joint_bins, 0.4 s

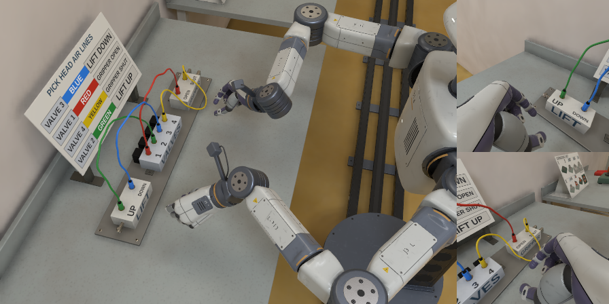R joints 89 21 -92 100 36 -112 161, 636 -103 142, 66 9 -74, 20 -98 7, 15, tips 15 26 124, 15 67 125, 6 44 75, -10 40 66, -21 39 60. L joints 89 52 -90 103 41 -64 123, 685 231 142, 48 -43 -77, -68 -73 -1, 15, tips 15 -26 124, 15 -68 125, 6 -43 74, -10 -41 66, -22 -39 60. Torso joints 588. Base. Camera 480 794 1099, 8 -61 -79, -99 -13 -1

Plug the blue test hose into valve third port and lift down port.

done
